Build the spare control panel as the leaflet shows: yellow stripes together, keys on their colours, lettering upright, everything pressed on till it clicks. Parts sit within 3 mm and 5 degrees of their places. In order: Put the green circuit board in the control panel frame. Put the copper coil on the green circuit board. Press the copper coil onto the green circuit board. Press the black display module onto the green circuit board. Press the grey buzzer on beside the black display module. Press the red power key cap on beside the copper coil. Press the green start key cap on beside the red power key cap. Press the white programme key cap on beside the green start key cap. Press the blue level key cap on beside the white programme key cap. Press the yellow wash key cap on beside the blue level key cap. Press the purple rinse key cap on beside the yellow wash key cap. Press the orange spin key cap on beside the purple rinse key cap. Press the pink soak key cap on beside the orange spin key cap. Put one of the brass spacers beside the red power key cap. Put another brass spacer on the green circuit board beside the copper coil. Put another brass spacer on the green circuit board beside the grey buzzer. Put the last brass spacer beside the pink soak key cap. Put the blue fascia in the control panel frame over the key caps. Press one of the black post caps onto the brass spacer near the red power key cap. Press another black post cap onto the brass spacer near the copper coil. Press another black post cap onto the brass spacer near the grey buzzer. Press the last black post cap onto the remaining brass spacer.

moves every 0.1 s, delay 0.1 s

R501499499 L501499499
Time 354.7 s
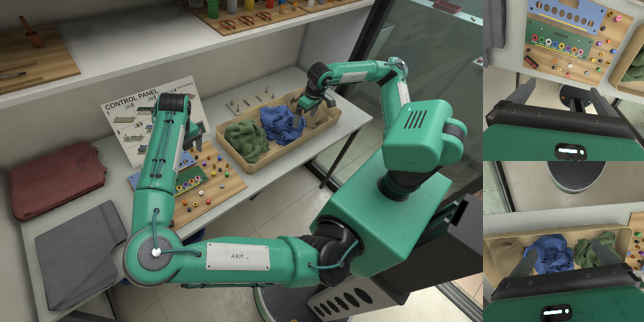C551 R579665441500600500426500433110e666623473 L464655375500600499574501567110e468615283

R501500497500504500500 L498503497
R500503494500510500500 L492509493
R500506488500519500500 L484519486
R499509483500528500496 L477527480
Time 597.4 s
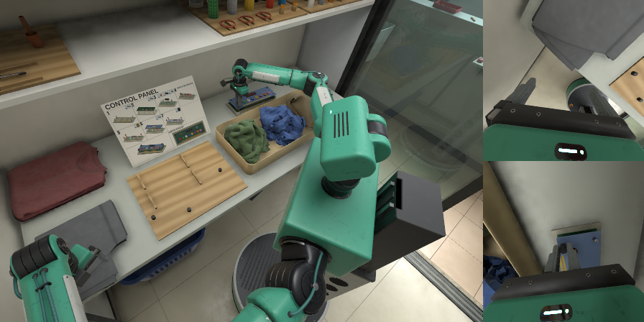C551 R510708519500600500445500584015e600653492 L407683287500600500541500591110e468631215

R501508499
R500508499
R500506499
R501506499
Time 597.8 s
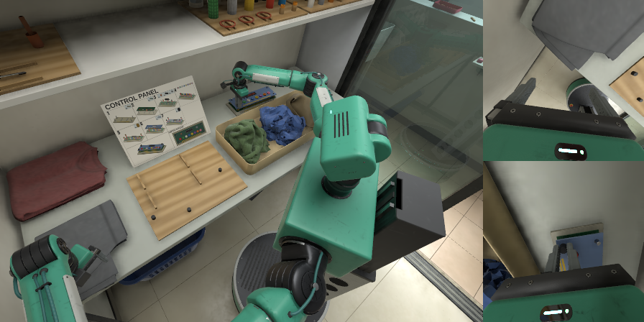C551 R510711519500600500445500584015e600654492 L407683287500600500541500591110e468631215

R501507499
R501508499
R501507499
R501505499
R501502499
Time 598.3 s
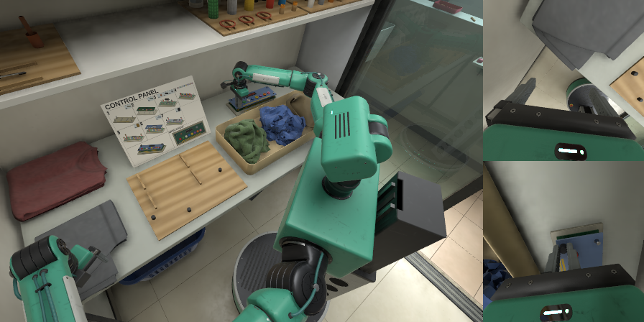C551 R510711519500600501446499584015e600654492 L407683286500600500541500591110e468631215

R501499499
R501497499
hold
R500496499
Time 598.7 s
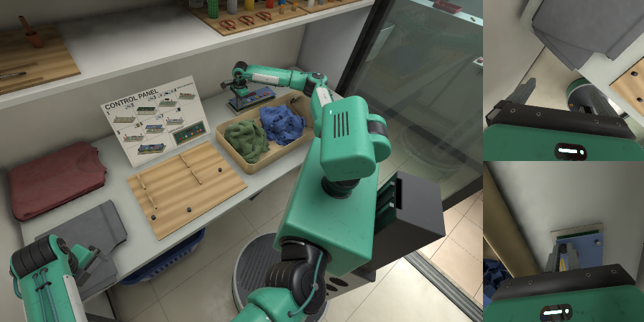C551 R510711519500600500445500584015e600654492 L407683287500600500541500591110e468631215

hold
hold
R500498499
R500500499500500500511
hold
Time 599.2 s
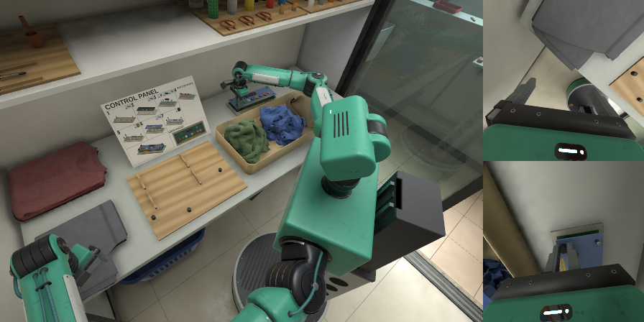C551 R510711519500600500445500584018e600654492 L407683287500600500541500591110e468631215

R501501499
hold
R502498499
R501486499
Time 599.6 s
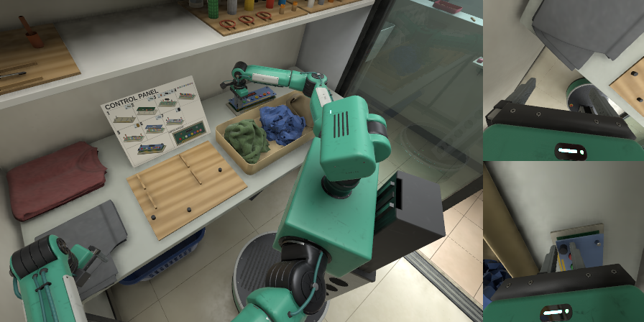C551 R510712519500600500445500584026e599654492 L407683287500600500541500591110e468631215

R499474498
R493463490e493489501
R485460480
R474468468
